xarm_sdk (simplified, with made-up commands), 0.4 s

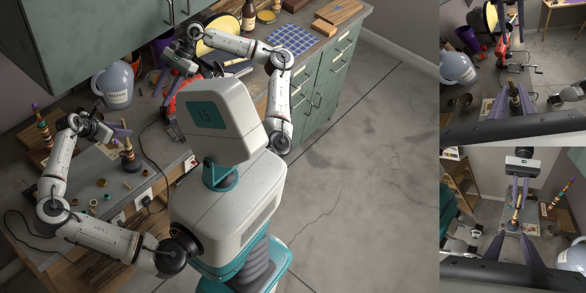R 489 -194 257, 6 66 -74, 100 -8 0, 44. L 513 -36 211, 0 -71 -71, -100 0 0, 28. Base. Camera -377 598 1436, 38 -50 -78, -78 -63 2
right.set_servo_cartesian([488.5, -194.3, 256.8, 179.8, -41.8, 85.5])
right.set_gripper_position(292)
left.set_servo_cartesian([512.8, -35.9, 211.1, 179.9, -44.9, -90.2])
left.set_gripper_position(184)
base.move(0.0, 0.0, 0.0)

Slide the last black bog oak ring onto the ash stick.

right.set_servo_cartesian([488.5, -194.3, 256.6, 179.9, -41.8, 85.5])
left.set_servo_cartesian([512.4, -35.4, 152.2, 179.9, -44.9, -90.2])
left.set_gripper_position(0)
